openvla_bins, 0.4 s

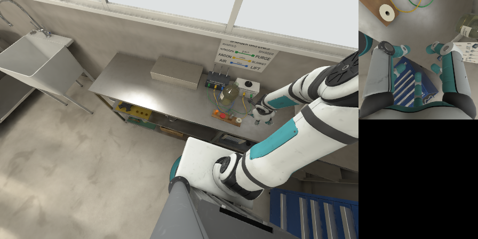R 529 -14 768, 49 24 84, 82 21 -54, 66, tips 0 -41 146, 39 -13 146, 24 33 147, -24 33 146, -39 -13 147. Base. Camera 909, 0 -40 -92

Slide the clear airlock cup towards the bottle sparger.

done
